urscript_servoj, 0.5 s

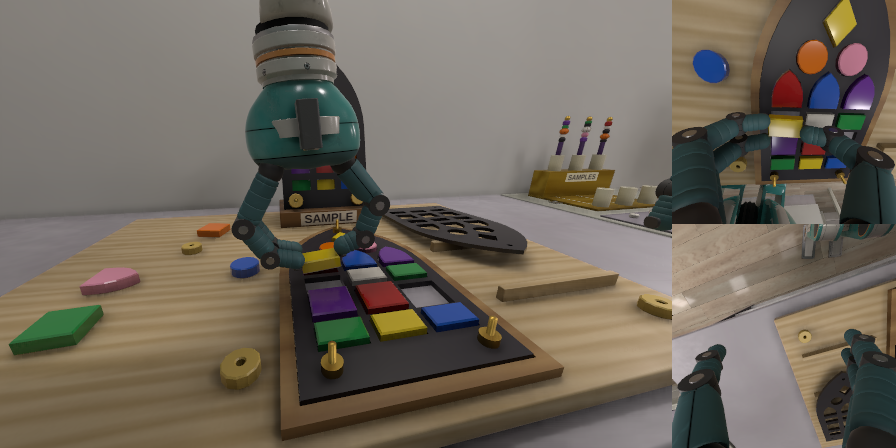R joints 135 100 -109 132 -76 78 145, 375 -300 930, 0 0 -100, 0 100 0, 126, tips 0 -75 146, 12 74 147, -12 74 147. L joints 130 50 -104 117 -78 60 14, 411 34 872, 1 -8 -100, 27 -96 8, 29, tips 0 24 129, 12 -21 131, -12 -21 131. Torso joints 407. Base. Camera 192 5 979, 95 5 -31, 6 -100 0
servoj([2.3571, 1.7391, -1.8957, 2.3001, -1.3315, 1.3586, 2.5276]) # right
rq_move(0) # right
set_thumb([0.000, -0.075, 0.146]) # right
set_index([0.012, 0.074, 0.147]) # right
set_middle([-0.012, 0.074, 0.147]) # right
servoj([2.2771, 0.8702, -1.8075, 2.0381, -1.3659, 1.0395, 0.2464]) # left
rq_move(197) # left
set_thumb([0.000, 0.024, 0.129]) # left
set_index([0.012, -0.021, 0.131]) # left
set_middle([-0.012, -0.021, 0.131]) # left
set_torso([0.407])
set_base([0.000, 0.000, 0.0000])

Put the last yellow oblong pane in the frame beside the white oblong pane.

servoj([2.2526, 0.8517, -1.8176, 2.0376, -1.4043, 1.0158, 0.2623]) # left
rq_move(226) # left
set_thumb([0.000, 0.016, 0.125]) # left
set_index([0.012, -0.014, 0.128]) # left
set_middle([-0.012, -0.014, 0.128]) # left
